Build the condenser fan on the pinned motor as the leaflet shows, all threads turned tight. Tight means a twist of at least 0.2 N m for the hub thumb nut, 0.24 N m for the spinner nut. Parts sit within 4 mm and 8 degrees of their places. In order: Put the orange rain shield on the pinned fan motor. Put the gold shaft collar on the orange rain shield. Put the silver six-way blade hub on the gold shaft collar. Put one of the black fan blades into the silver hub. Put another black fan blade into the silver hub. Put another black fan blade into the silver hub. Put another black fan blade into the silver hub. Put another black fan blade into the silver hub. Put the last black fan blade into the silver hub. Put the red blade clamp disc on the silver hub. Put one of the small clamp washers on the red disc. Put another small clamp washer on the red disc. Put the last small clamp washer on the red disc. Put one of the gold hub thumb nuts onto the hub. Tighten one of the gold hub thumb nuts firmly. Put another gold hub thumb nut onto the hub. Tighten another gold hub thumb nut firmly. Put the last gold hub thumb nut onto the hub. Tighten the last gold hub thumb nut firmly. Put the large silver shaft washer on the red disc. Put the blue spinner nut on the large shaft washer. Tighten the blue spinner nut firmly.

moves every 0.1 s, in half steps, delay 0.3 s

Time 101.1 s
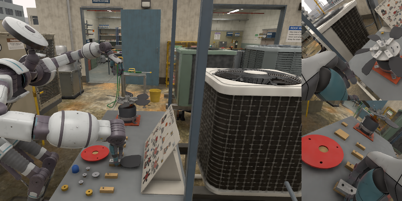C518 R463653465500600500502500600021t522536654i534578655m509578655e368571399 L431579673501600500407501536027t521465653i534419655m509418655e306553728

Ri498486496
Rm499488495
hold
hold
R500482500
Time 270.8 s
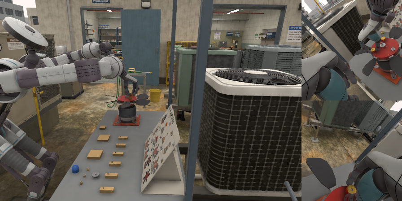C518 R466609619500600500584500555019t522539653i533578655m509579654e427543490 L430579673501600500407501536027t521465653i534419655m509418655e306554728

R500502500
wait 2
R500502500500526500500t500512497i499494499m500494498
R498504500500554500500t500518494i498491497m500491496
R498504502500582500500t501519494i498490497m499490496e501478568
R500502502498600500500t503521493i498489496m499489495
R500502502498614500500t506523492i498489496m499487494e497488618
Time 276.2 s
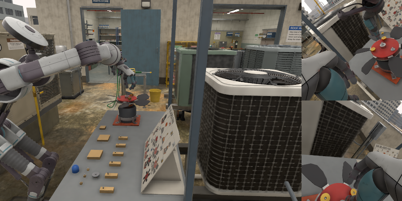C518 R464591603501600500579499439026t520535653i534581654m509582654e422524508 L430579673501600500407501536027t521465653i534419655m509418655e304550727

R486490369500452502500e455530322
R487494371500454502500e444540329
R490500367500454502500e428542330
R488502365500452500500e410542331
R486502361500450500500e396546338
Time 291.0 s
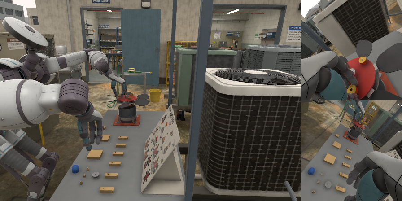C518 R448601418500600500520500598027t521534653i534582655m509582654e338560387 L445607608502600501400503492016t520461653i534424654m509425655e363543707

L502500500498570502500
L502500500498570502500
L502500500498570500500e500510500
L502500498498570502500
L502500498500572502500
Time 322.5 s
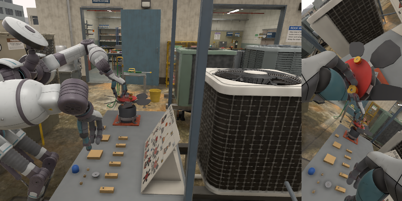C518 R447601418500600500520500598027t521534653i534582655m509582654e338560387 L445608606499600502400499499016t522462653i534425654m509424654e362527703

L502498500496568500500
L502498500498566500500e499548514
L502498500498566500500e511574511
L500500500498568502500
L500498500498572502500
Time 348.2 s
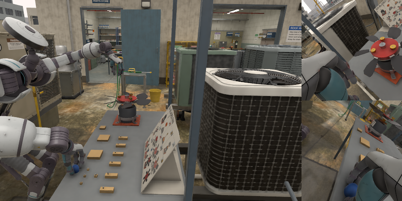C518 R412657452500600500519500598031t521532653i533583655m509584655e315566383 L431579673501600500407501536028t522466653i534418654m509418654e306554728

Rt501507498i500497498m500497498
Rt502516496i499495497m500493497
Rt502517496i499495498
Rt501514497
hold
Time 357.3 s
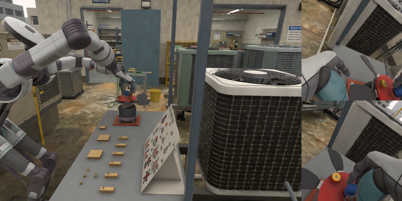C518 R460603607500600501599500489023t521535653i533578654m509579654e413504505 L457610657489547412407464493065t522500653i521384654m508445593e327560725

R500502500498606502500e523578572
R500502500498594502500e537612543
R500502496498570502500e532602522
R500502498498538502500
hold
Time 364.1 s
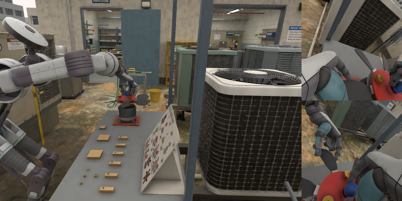C518 R459604606501600499575500566035t521530653i534585654m509586655e422535475 L460615647479547414407464503046t522487653i521399655m508444579e337561722

R502500502502424502500e517608515
R502500502502422502500e519628536
R502504500500416502500e518626559
R502502500500408502500
R500500502500400502500
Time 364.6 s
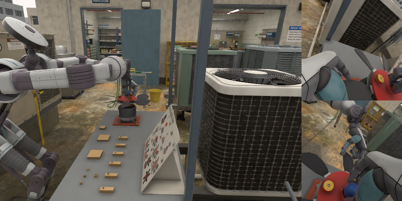C518 R459603606501600499513501599035t521530653i534585654m509586655e425551473 L460615647479547414407464503046t522487653i521399655m508444579e337561722

R500498502498396502500t500501500m500499500e514504611
R498500504498392500500t500505500i500497500m500496500e511480621
R500498504498388500500t500505500i500496500m500495500
R500498504496394500500t500505500i500496500m500495500e499454626
R500498502496410500500t500504500i500496500m500500499e495430602
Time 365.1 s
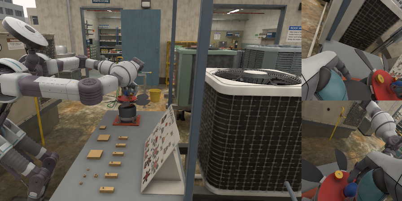C518 R460604606500600501437500577034t521530653i534585654m509585655e428570493 L460616647479547414407464503046t522487653i521399655m508444579e337561722

R500494502496442500500t500499500i500496501e493434566
R498496500496474500500t500503499i500499500m500497499
Rt500509498i499497499m500494499
Rt501514497i499496498m500493499
Rt501512497i499497499m500496499
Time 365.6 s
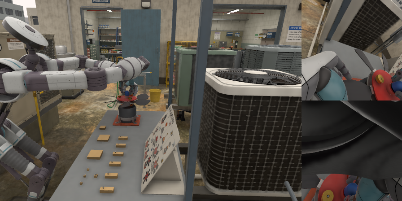C518 R460604607500600501401500511027t522534654i534581655m509582654e428558517 L460616647479547414407464503046t522487653i521399655m508444579e337561722

R500498500500522500500t501509498
R498498500500554500500t501508498i500497499e506504442
R498498498502588500500
R498498498502610500500t501510498e502502368
R498498498502616500500t501511498i499497499
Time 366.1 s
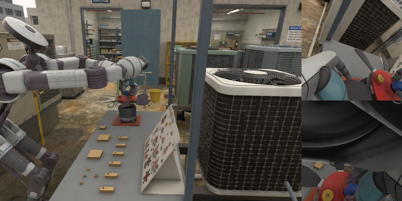C518 R460603607500600500401500510025t522535653i533581655m509580654e428558518 L460616647479547414407464503046t522487653i521399655m508444579e337561722

R498498500504612500500t501512497i499496499m500495498e488480369
R498498500504604500500
R498498500504596500500e481454408
R500498502504588500500
R500498502504580498500e479428452
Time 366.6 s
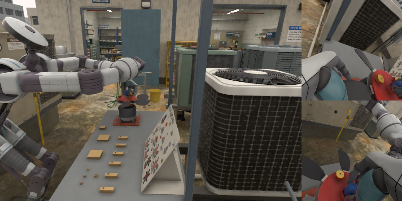C518 R460604607500600498445502583025t521535653i533581654m509580654e428556489 L460616647479547414407464503046t522487653i521399655m508444579e337561722

R500498502502572498500
R500498502502570498500e479416484
R500498500502568498500
R500498500502568498500
R500498502500570500500e497472518
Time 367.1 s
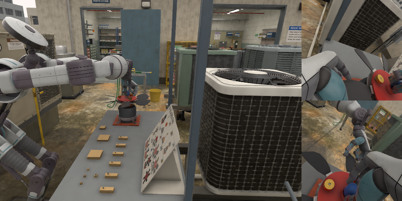C518 R459604607500600499517501598025t521535653i533580654m509579654e423541474 L460615647479547414407464503046t522487653i521399655m508444579e337561722

R500498502500576500500e511522517
R502500502500582498500e518538529
R502500502500592498500
R502498502498602500500
R502498502496610500500
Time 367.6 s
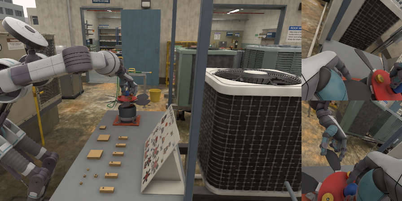C518 R459604607499600500571501570025t521535653i533581654m509580654e421531476 L460615647479547414407464503046t522487653i521399655m508444579e337561722

R502498502496616500500e507480619
R504498500496622500500e500474632
R504498500496624500500e496484634
R502498500496626500500e486476633
R502500498496622500500t502508498i500498499m500497499e475462628
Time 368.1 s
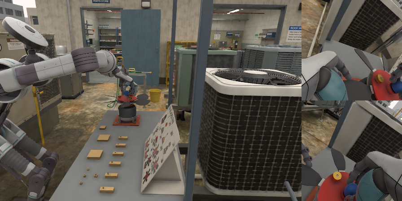C518 R459604607499600502599501488025t521535653i533580654m509579654e424531495 L460615647479547414407464503046t522487653i521399655m508444579e337561722

R502498500496606502500t501502500i500499500m500499500
R502496498496572502500t501500500i500501500m500501500e502536556
R502498498496508502500t501499500i500501500
R502500496498446502500i500501500m500500499e502488466
R498500498498402500500t500499500i500502500m500501500
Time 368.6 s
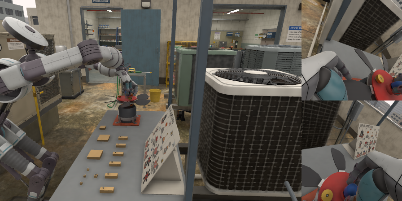C518 R460604607501600502540501408026t520533653i533580654m509580654e421525524 L460615647479547414407464503046t522487653i521399655m508444579e337561722

R496500498500382500500t500498500i500504500m500504500e501468402
R496500498500376500500i500503500
R498500498500376500500e499488376
R498500498500380500500i500501500m500501500
R498500498502384500500t500500499m500501500e497520375
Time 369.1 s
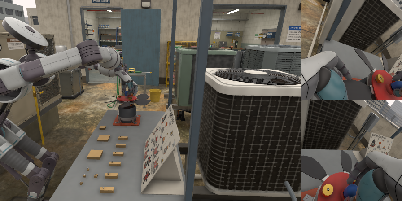C518 R460604607500600500576500435031t521531654i533583654m509582654e422524515 L460615647479547414407464503046t522487653i521399655m508444579e337561722

R498502498502392502500t500501500
R500500498504400502500i500501500e495536403
R500500498504410502500
R502500498504418500500
R502500498502422502500e501544456
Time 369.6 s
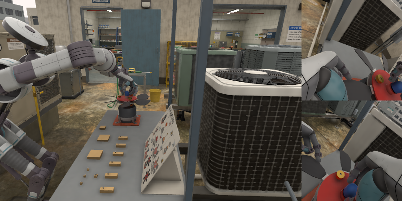C518 R459604607500600498595500531035t521530653i533585654m509585654e422526486 L460615647479547414407464503046t522487653i521399655m508444579e337561722

R502502498502426502500m500500501
R502500500502428502500
R502502500502430502500e516600495
R504500500502428502500e520630507
R502504500500424502500e521650536
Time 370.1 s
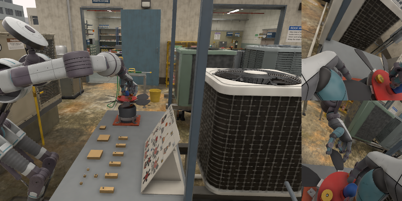C518 R459603606501600499556501583035t521530653i533586654m509585654e422535473 L460615647479547414407464503046t522487653i521399655m508444579e337561722

R502504500500416502500e518646561
R500504500500408502500e516608585
R500504500498400502500
R500500502498392502500t500502500m500498500
R498502502498384502500t500506500i500496501m500494500e512486633
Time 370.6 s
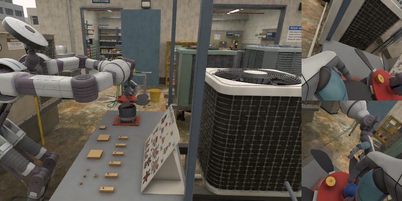C518 R460603606501600500487500599035t521530653i533586654m509585655e426566478 L460615647479547414407464503046t522487653i521399655m508444579e337561722

R498502504498380502500
R498500502496390500500t500505500i500495500m500499500e501438622
R498498502496408502500t500500499i500494499m500501499e495416598
R500494500496444500500t500502499i500498499m500498499e496428560
R500498500498476500500t500506499i500496499m500495499
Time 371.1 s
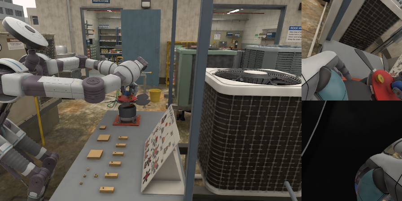C518 R460604606501600501417500556029t521534654i534584655m509582655e429571506 L460616647479547414407464503046t522487653i521399655m508444579e337561722

R500500498t501511498i499495499m500493499
Rm500495499
hold
Rm500495498
R500500498498514500500t500509498
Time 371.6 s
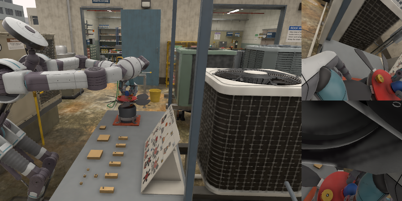C518 R460603607500600501400500505025t522535653i534580655m509580655e428559519 L460615647479547414407464503046t522487653i521399655m508444579e337561722

R500500500500544500500e504504452
R500500498500578500500
R500500498502604500500t501510497e505508380
R500500498502616500500t501511497i499495498m500494498
R500500498504616500500t502512497i499494498e492490365
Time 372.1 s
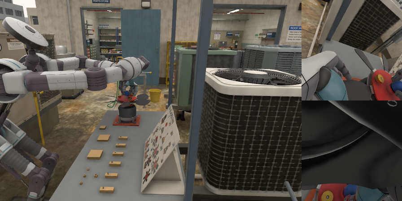C518 R460603607500600499401500512024t521535653i534580655m509580655e428559515 L460616647479547414407464503046t522487653i521399655m508444579e337561722

R500500498504608500500
R500500498504598500500e483462403
R500500500504588500500
R500500500504582498500e480440438
R500500500504576498500
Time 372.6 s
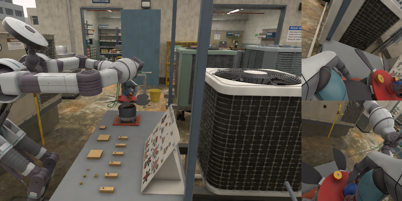C518 R460604607500600498456502590024t521536653i534580654m509580654e428558486 L460615647479547414407464503046t522487653i521399655m508444579e337561722

R500498500502572498500e484426479
R502500500502570500500
R500500500500570500500e490448501
R500500498500572500500e500490506
R500500500500576498500
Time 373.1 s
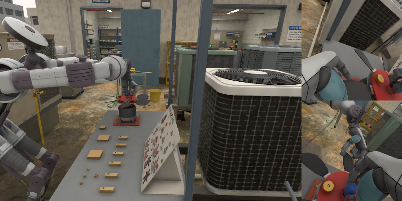C518 R460604606500600500526501597024t522535653i534580654m509580654e423543473 L460615647479547414407464503046t522487653i521399655m508444579e337561722

R500500500500582498500
R500500500500590500500
R500500500500598500500e508470579
R502500500498606500500e507462603
R502500500498614500500
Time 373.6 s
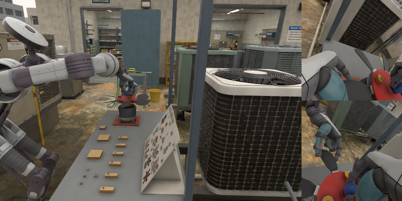C518 R459604606500600500579500561024t522535653i534580654m509580655e423536476 L460615647479547414407464503046t522487653i521399655m508444579e337561722

R502500500498620500500e505486627
R502500500498624500500
R500500500496626502500e490482636
R500500500496624502500t501510498i499497500m500496499e470444638
R500498500496610502500t500503500i500499500m500499500
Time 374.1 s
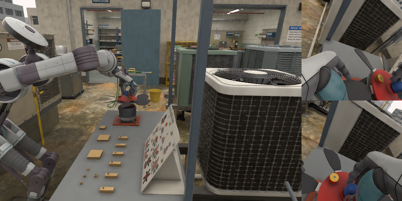C518 R459604606500600502596501471024t522535653i534579654m509579654e424530500 L460615647479547414407464503046t522487653i521399655m508444579e337561722

R500498500498584502500t501500500i500501500m500501500e499532564
R502500498500520502500t501500500
R502502496500456502500t501499499i500501499m500500499e502490470
R498498498498408500500t501499500m500501500
R496498500498386500500t500498499i500504500m500503500e501468410
